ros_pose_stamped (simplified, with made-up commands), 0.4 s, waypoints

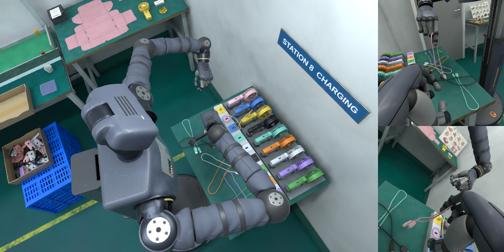R 319 192 224, 10 17 -98, -8 98 17, 37, tips 15 11 124, 16 83 125, 6 44 75, -10 40 66, -21 39 60. L 329 435 188, -48 -24 -84, -13 97 -20, 10, tips 17 -30 106, 17 -65 108, 6 -44 74, -10 -40 66, -22 -39 60. Base. Camera 230 -310 1224, 0 47 -88, 96 -26 -14
right_pose: {position: {x: 0.3195, y: 0.1917, z: 0.2239}, orientation: {x: -0.034, y: 0.994, z: 0.085, w: 0.052}}
right_gripper: {position: 0.0368}
right_thumb: {thumb_x: 0.0150, thumb_y: 0.0114, thumb_z: 0.1245}
right_index: {index_x: 0.0156, index_y: 0.0826, index_z: 0.1253}
right_middle: {middle_x: 0.0062, middle_y: 0.0437, middle_z: 0.0747}
right_ring: {ring_x: -0.0098, ring_y: 0.0398, ring_z: 0.0660}
right_little: {little_x: -0.0214, little_y: 0.0386, little_z: 0.0598}
left_pose: {position: {x: 0.3290, y: 0.4354, z: 0.1877}, orientation: {x: 0.036, y: -0.959, z: 0.116, w: 0.257}}
left_gripper: {position: 0.0097}
left_thumb: {thumb_x: 0.0173, thumb_y: -0.0297, thumb_z: 0.1063}
left_index: {index_x: 0.0174, index_y: -0.0650, index_z: 0.1080}
left_middle: {middle_x: 0.0064, middle_y: -0.0437, middle_z: 0.0740}
left_ring: {ring_x: -0.0102, ring_y: -0.0400, ring_z: 0.0661}
left_little: {little_x: -0.0218, little_y: -0.0388, little_z: 0.0597}
base: {forward: 0.0000, left: 0.0000, turn_left: 0.000}

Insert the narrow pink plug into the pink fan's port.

right_pose: {position: {x: 0.3115, y: 0.2325, z: 0.2225}, orientation: {x: -0.035, y: 0.994, z: 0.088, w: 0.053}}
right_gripper: {position: 0.0370}
right_thumb: {thumb_x: 0.0150, thumb_y: 0.0112, thumb_z: 0.1244}
right_index: {index_x: 0.0151, index_y: 0.0819, index_z: 0.1258}
right_middle: {middle_x: 0.0060, middle_y: 0.0441, middle_z: 0.0741}
right_ring: {ring_x: -0.0098, ring_y: 0.0398, ring_z: 0.0659}
right_little: {little_x: -0.0212, little_y: 0.0386, little_z: 0.0599}
left_pose: {position: {x: 0.3290, y: 0.4350, z: 0.1878}, orientation: {x: 0.037, y: -0.959, z: 0.117, w: 0.257}}
left_gripper: {position: 0.0098}
left_thumb: {thumb_x: 0.0172, thumb_y: -0.0299, thumb_z: 0.1063}
left_index: {index_x: 0.0174, index_y: -0.0647, index_z: 0.1080}
left_middle: {middle_x: 0.0063, middle_y: -0.0440, middle_z: 0.0736}
left_ring: {ring_x: -0.0103, ring_y: -0.0402, ring_z: 0.0653}
left_little: {little_x: -0.0213, little_y: -0.0392, little_z: 0.0594}
